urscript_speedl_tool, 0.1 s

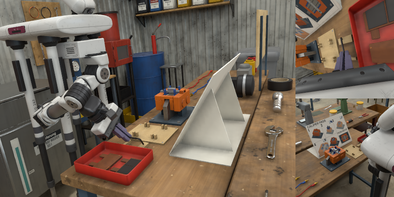R -111 353 771, 55 80 25, -41 52 -75, 4. Base. Camera 400, -3 28 96, 99 11 0

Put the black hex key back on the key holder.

speedl(in_tool([-0.004, 0.011, 0.019, -0.57, 0.03, -0.24]), a=5)
rq_move(241)
set_base([0.000, 0.000, 0.00])
